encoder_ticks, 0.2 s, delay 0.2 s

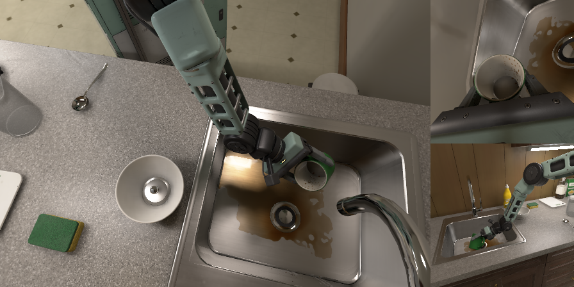R joints 14 102 18 60 118 40 63, 897 -27 153, 72 54 -44, 5 -66 -75, 78. Torso joints 986. Camera 897 -307 753, -32 18 -93, 55 84 -3
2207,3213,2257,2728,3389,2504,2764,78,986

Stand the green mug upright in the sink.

2143,3209,2153,2706,3436,2533,2378,68,987
